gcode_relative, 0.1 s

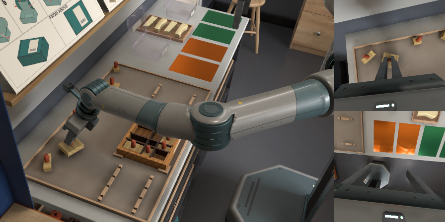R 482 -201 261, 0 0 -100, 0 -100 0, 128. L 813 534 59, 42 0 -91, 0 -100 0, 13. Base. Camera 251 1202 953, 25 -70 -66, -91 -40 8

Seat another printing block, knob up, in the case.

T2 G91 G1 X-4.7 Y-4.8 Z13.6 A0.0 B0.0 C-2.2 S0.0
